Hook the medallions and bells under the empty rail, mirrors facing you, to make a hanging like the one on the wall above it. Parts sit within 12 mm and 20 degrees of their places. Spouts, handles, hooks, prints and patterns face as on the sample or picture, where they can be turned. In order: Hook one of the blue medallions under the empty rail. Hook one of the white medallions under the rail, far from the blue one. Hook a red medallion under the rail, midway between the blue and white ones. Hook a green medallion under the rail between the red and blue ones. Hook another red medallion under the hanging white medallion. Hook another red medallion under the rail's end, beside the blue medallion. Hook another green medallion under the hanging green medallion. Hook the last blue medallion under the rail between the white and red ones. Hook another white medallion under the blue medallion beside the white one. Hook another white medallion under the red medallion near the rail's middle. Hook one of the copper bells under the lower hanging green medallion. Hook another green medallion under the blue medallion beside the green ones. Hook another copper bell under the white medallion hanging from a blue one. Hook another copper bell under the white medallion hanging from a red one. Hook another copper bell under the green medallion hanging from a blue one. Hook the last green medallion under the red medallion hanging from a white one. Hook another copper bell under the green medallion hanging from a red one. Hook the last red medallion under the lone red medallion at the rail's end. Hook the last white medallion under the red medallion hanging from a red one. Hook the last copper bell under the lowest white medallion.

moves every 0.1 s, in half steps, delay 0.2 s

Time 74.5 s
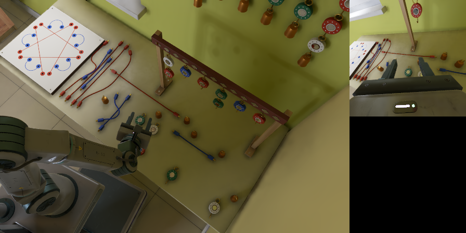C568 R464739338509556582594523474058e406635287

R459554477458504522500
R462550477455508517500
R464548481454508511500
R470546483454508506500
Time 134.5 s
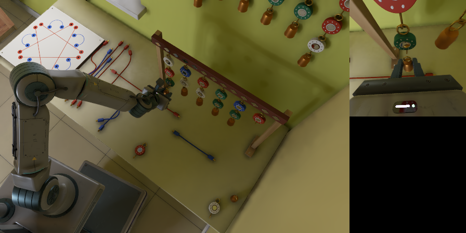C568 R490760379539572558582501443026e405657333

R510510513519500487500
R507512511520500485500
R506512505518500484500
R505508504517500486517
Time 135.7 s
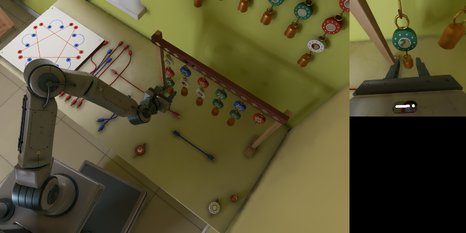C568 R490763379548552571582500443057e404666342

R450488422484488523500
R451488415479486532500
R452490414476488535500
R458494413473490535500e502454432
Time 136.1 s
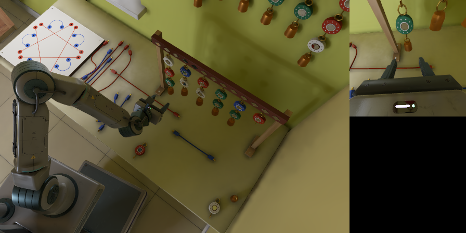C568 R481760366540560569585504447059e403657333

R458498416471492535500e495466449
R460500417468496533500e489474463
R462502417463502529500e481482479
R464508418460504524500e473492498
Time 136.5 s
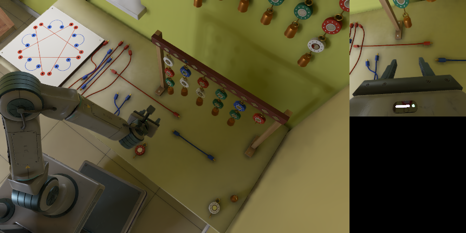C568 R471759346515581556586518451059e403645316

R469512425458506517500e470504517
R472518430456506513500
R476526438454506509500
R479534447456506505500
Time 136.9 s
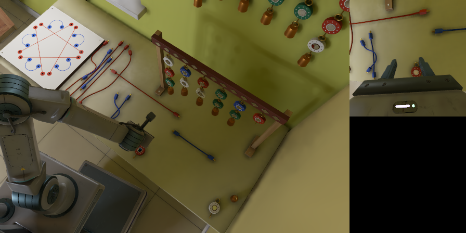C568 R464760331504594534582517445059e399644317

R488540461466504503500
R494540476477500502500
R498526490487500500500
hold
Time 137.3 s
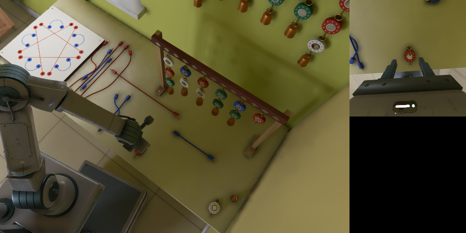C568 R460767320500600506579503438059e395651328

R500500500
hold
hold
hold
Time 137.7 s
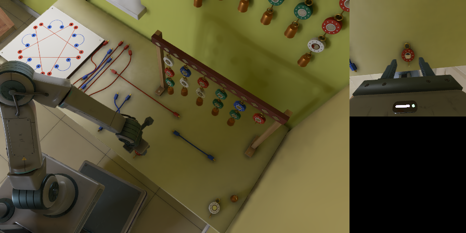C568 R459771318501600500579500438059e395654332

R500524500
R501548498
R501550498
R500538500
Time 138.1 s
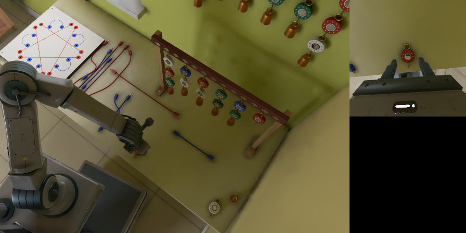C568 R459774319500600500579500438059e396654333

R500524500
R500516500500500500478
hold
hold
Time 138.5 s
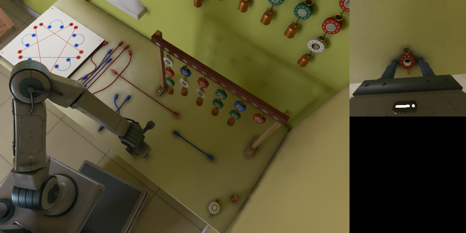C568 R460782319500600500579500438041e402659336

hold
R500498500500500500496
R500488500
R503472500502500501500
R518448497508500499500e489472473
R539430494515498497500e500460453
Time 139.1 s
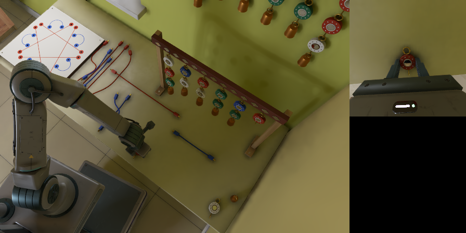C568 R460780318500600500579500438041e401657335

R562424491527498496500e525454432
R580424488535498492500e545458423
R592430486536498491500e554470428
R595434485537496489500e558484439
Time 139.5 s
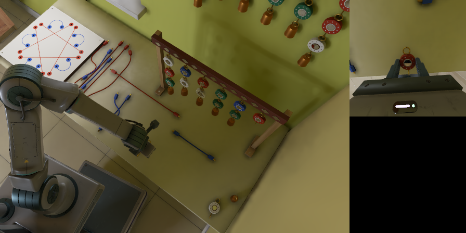C568 R469766317502599515579507440041e405648322

R598438488536496488500
R601438488536496485500
R603440489532496483500
R605444489531498481500
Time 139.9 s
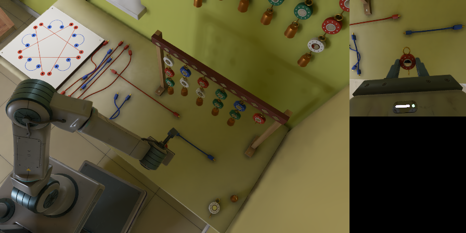C568 R487753315508592538582516444041e415647313

R607446490529500477500
R607446490529502475500
R609446491527504473500e558526478
R612450494526506472500
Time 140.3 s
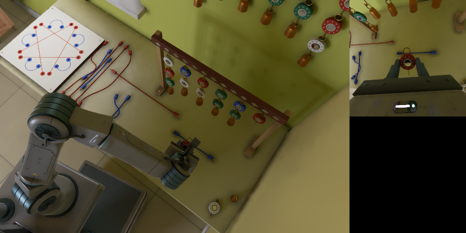C568 R510740312519580558585517450041e428649305

R613454498527508470500
R615456499527512468500
R617460506527516468500
R614466516526516469500
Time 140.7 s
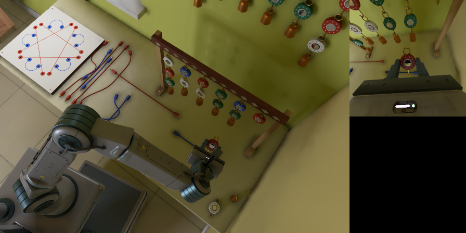C568 R537728311537558572586508449041e443657299

R589480524520514475500
R559494526513512485500
R529500519506508492500
hold
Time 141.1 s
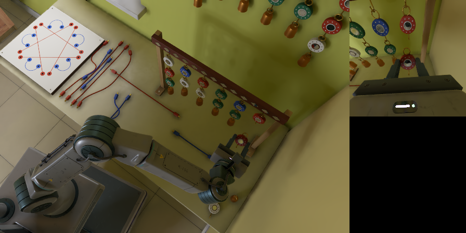C568 R558722315554537576581501442041e451665297

hold
hold
hold
hold
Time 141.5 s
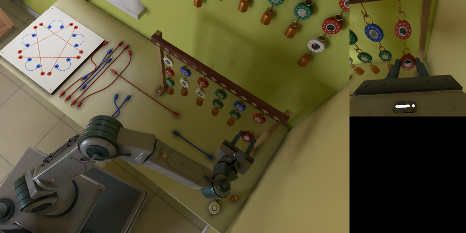C568 R560722316556535575580500440041e451665298

R504496514
R511490525499500502500
R515494528
R515500523501500498500
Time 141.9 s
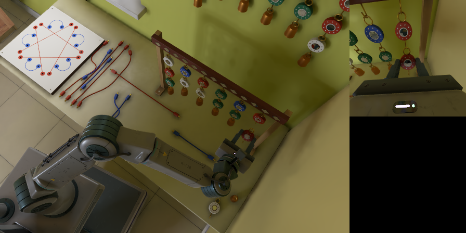C568 R561721319556535575580500440041e451665299

R513506521509500492500
R515510520517500486500
R513514516525500482500
R511518512528500479500
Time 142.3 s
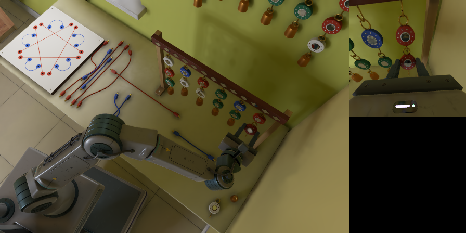C568 R564722324558528577580500440041e454668300

R508514509528500479500
R506510508524500481517
R503506505516500487500
hold
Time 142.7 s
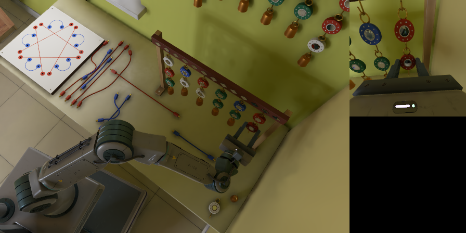C568 R566725326560504580580500440043e460676298

hold
R497498497
R485500480
R472500461499502502500
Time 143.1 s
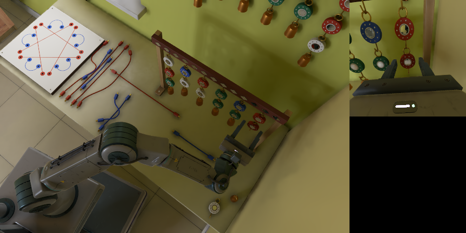C568 R566725326560500580580500440058e460677297

R464504447493504505500
R462510440484506510500
R461520434474510515500
R464524434468512520500
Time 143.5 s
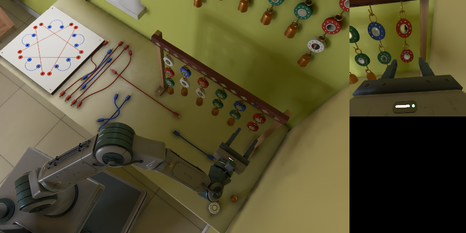C568 R560726316562507578578499438058e457671295

R468528435465512520500
R470530436462512521500
R473534439459510521500
R475534440459508521500
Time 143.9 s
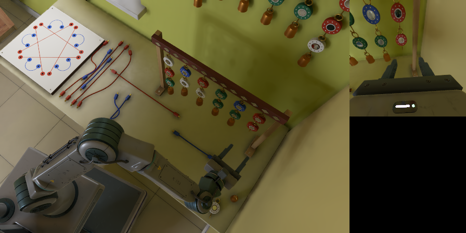C568 R553732301566534567573493432058e450663296

R476536438459506521500
R476536438461502522500e492502519
R476538441461500525500
R478540442463498526500
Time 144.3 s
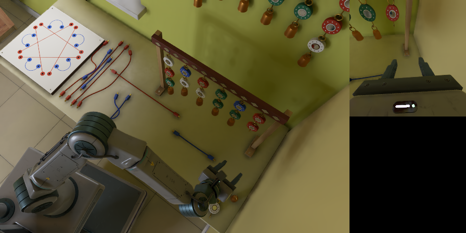C568 R547740288561561550572484432058e446661299

R476540444464496527500
R478542445466494529500
R481544448467492530500
R480546449469492534500
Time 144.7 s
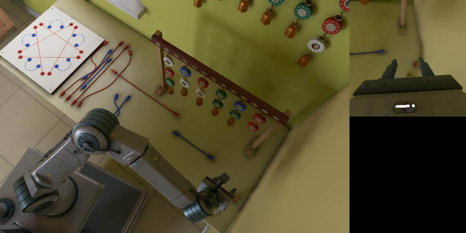C568 R542749276546583531577481439058e449665303

R480548452471492535500
R482550456473492535500
R484552460476494535500
R485554464476496535500
